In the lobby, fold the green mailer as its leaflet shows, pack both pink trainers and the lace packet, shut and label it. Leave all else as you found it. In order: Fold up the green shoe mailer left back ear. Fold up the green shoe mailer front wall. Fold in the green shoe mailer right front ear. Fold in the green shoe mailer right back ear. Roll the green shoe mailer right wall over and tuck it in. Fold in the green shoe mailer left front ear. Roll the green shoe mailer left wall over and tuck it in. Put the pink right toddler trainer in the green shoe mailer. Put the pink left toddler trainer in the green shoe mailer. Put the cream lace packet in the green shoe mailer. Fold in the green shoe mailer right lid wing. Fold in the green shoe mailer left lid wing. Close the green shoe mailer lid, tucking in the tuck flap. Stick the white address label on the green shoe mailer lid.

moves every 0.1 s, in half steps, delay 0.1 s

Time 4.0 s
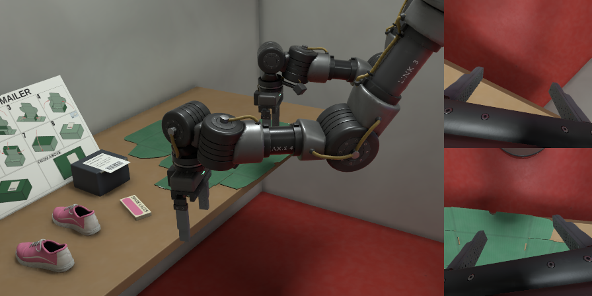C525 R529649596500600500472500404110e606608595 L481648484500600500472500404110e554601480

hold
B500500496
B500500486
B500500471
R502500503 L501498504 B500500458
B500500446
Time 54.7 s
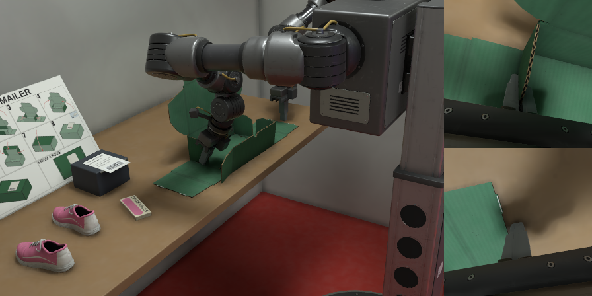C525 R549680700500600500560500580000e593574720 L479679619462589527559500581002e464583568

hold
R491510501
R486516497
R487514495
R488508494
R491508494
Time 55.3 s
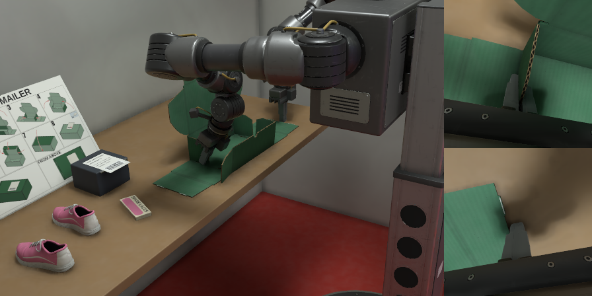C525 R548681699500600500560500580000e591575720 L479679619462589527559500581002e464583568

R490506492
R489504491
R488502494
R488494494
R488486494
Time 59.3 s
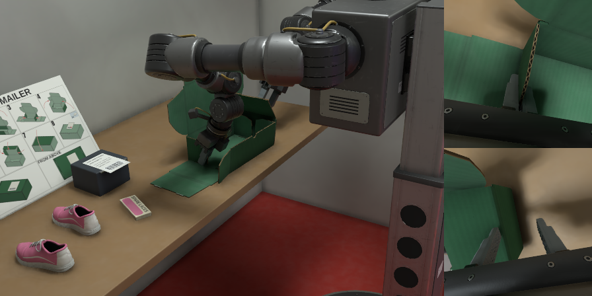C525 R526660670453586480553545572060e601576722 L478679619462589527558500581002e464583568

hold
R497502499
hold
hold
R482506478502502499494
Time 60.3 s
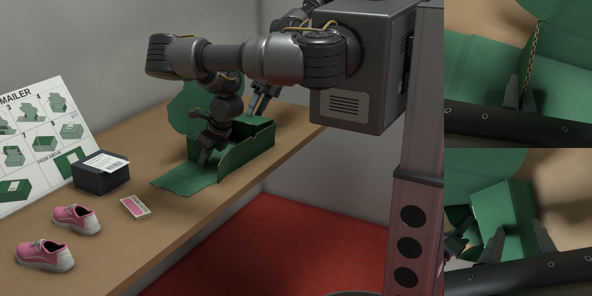C525 R519660659454587483555543571045e585575717 L478679619462589526558500582002e464583568

R492526496524500481500
R493538497532500476500
R493552500536500471500
R495558503536500471500
R500554507529500478500
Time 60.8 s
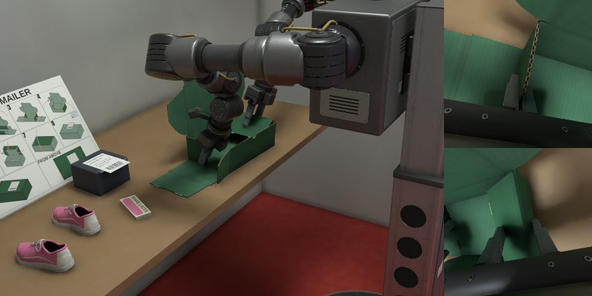C525 R517666657468595502560519578045e563571704 L478679619462589527558500582002e464583568

R504542509520500486491
R506532513
R509526516505502497478
R510518518
R509512516501500497490
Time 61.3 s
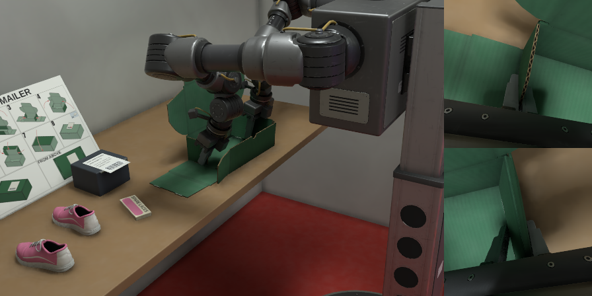C525 R518676658479596516562500579025e552575694 L478679619462589527558500581002e464583568

R507510514502498496487
R505508514504500495500
R504510512
R502514511e496502498
R505520511
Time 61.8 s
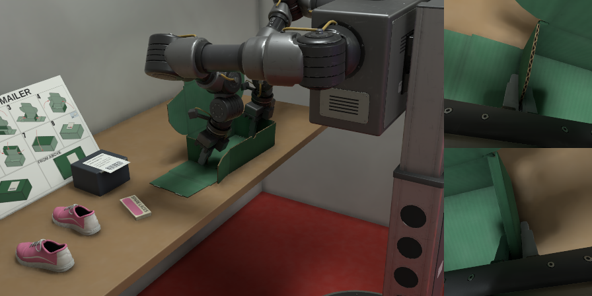C525 R519677660480597517562498579012e552576695 L478679619462589527558500581002e464583568

R506524513
R507528514
R507532517
R507536517
R506538520
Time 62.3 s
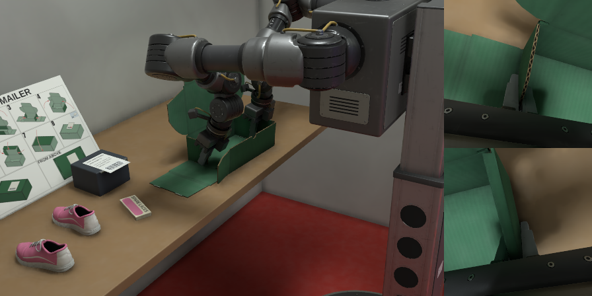C525 R520678660482597516562498578011e553576695 L478679619462589527558500581002e464583568

R505540518
R505540518
R501540516
R500538514
hold
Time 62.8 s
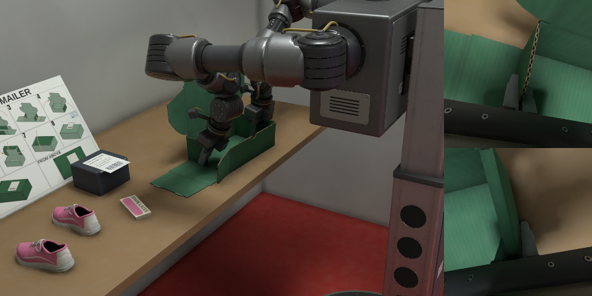C525 R520679660484597515562498578011e553577695 L478679619462589527558500581002e464583568

hold
hold
R499536516
R500530514
R500512510
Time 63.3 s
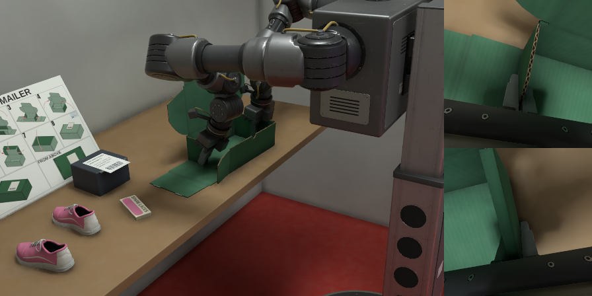C525 R520679660484598515562498578011e553577695 L478679619462589527558500581002e464583568

R497494507507500507513
R495486503504500509500
R494484499502500511530
R492490496
hold
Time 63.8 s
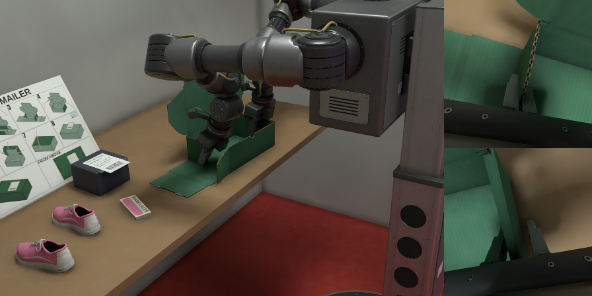C525 R520677660481597516563500578038e553576695 L478679619462589527558500581002e464583568

hold
hold
hold
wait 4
R499502503499500498482 L494506499494508492522
R501504504499500498469 L487486499494512492528
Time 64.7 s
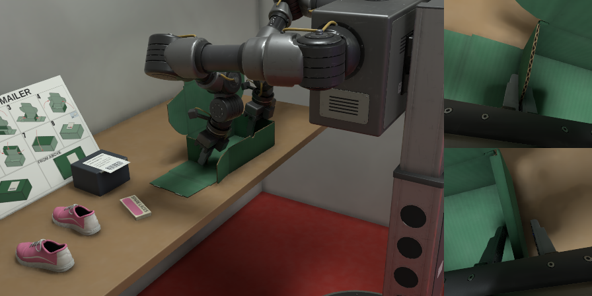C525 R519676659479596516562500578042e552575695 L478679619462589527558500581002e464583568

R502504506 L486442500491510487500
R503506505 L494400495489502484530e490406478
R504512502503500501500 L510386479489484481500
R504520502505500497500 L523404462492462478500
R503528501 L534442443497440478500e507428493
